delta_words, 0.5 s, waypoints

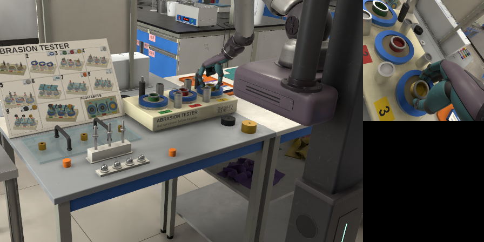R 142 485 1552, 0 100 0, -95 0 32, 45, tips 15 15 125, 24 75 126, 6 74 126, -10 43 56, -22 42 51. Base. Camera 584, 2 39 92, 100 -6 0

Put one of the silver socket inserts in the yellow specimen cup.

R left 16 up 84 away 30 tipaway 2 cw 7 tipright 1 open 8t500498500i500506500m500507499r500497510l501497508 B500500500
